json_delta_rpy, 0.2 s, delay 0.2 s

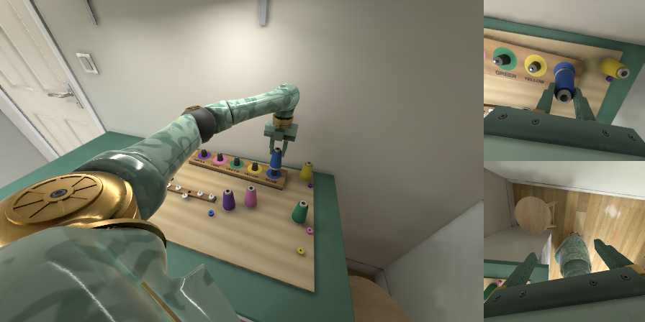R 388 -326 220, -1 0 -100, -65 -76 1, 110. L 602 370 153, 0 0 -100, 44 -90 0, 35. Base. Head 48 39. Camera 139 64 545, 52 58 -63, 74 -67 0

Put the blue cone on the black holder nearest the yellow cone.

{"left": {"position": {"x": 0.3, "y": -0.1, "z": -4.4}, "rotation": {"roll": 0.2, "pitch": 0.1, "yaw": 0.0}, "grip": 0.00}}
